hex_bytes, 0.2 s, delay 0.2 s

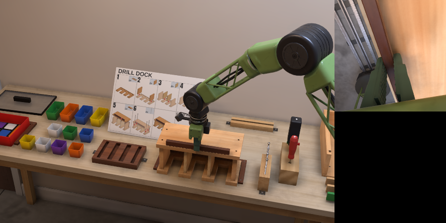R 122 1074 1456, 1 100 5, 25 -6 97, 13. Base. Camera 1224, 0 53 85, 100 -1 0

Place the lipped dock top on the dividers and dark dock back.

7FE7FB83F800800800FF2800800800
